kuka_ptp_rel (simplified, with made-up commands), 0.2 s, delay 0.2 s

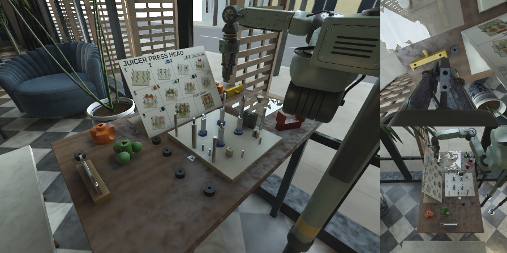R joints 76 109 -84 91 -72 95 38, 694 -256 145, 1 -1 -100, 37 93 -1, 22. Torso joints 611. Base. Camera 101 507 422, 64 -55 -54, -66 -75 -1

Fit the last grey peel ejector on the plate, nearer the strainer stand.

PTP_REL {A1 0.66, A2 1.19, A3 2.70, A4 6.45, A5 2.18, A6 -0.49, A7 3.29}
GRIP(11.8)
